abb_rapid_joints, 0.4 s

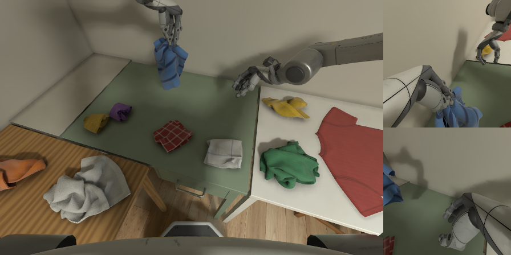R joints 95 70 -116 100 -85 11 -117, 641 -184 953, -4 58 -82, 100 -5 -8, 36, tips 14 24 134, 25 77 136, 6 76 136, -11 77 131. L joints 125 46 -138 84 -11 26 140, 709 66 1114, 0 0 -100, -68 73 0, 0, tips 17 -44 135, 25 -53 135, 10 -58 136, -11 -52 131. Torso joints 704. Base. Head 0 53. Camera 130 -1 1394, 59 0 -80, 0 -100 0
T_ROB_R: MoveAbsJ [95.0,70.4,-116.1,99.6,-84.6,10.7,-117.3], vmax, fine, tool0;
T_ROB_R: g_MoveTo 36.2;
T_ROB_R: Set_thumb [14.3,24.2,133.9];
T_ROB_R: Set_index [24.9,76.6,135.7];
T_ROB_R: Set_middle [6.2,76.5,135.7];
T_ROB_R: Set_ring [-11.3,77.3,131.0];
T_ROB_L: MoveAbsJ [124.8,46.3,-137.9,84.4,-11.3,26.0,139.8], vmax, fine, tool0;
T_ROB_L: g_MoveTo 0.0;
T_ROB_L: Set_thumb [17.3,-43.6,134.7];
T_ROB_L: Set_index [25.1,-53.4,135.5];
T_ROB_L: Set_middle [9.9,-57.9,136.5];
T_ROB_L: Set_ring [-11.4,-51.6,131.5];
Set_torso [704.2];
Set_base [0.0,0.0,0.0];
Set_head [0.0,53.3];

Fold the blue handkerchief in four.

T_ROB_R: g_MoveTo 36.1;
T_ROB_R: Set_thumb [14.6,24.2,133.9];
T_ROB_R: Set_index [24.9,77.3,134.9];
T_ROB_R: Set_middle [6.2,76.9,135.3];
T_ROB_R: Set_ring [-11.3,77.8,131.5];
T_ROB_L: Set_thumb [22.3,-83.5,112.7];
T_ROB_L: Set_index [18.9,-30.4,123.5];
T_ROB_L: Set_middle [5.9,-42.8,128.7];
T_ROB_L: Set_ring [-11.4,-51.1,130.9];
Set_base [0.1,0.0,0.0];
Set_head [0.1,53.4];
